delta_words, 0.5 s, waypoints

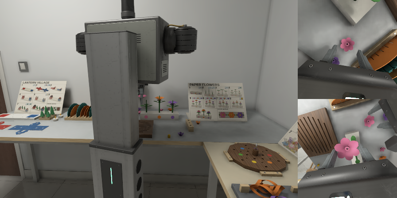R -52 284 1259, 0 100 -1, 7 1 100, 67. L -97 402 1398, 10 98 -18, -87 0 -49, 62. Base. Camera 474, 0 24 97, 100 1 0

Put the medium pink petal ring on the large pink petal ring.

R right 30 down 15 away 24 close 2 L right 3 down 41 near 8 tipaway 0 close 4 B500500500
